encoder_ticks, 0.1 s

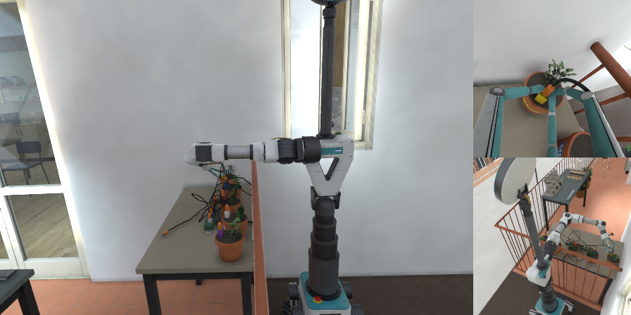R joints 121 84 72 83 30 58 -16, -451 -567 147, -59 59 -55, 67 74 7, 12, tips 0 -27 196, 6 2 200, -4 2 199. Torso joints 336. Base. Camera 1339 -369 746, -96 -6 -27, -4 100 -6
3421,3002,2862,2992,2391,2710,1871,12,0,-27,196,6,2,200,-4,2,199,336,0,0,2048

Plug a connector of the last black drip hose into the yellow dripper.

3421,3003,2864,2990,2388,2710,1875,21,0,-37,196,5,3,199,-6,3,199,336,0,0,2048
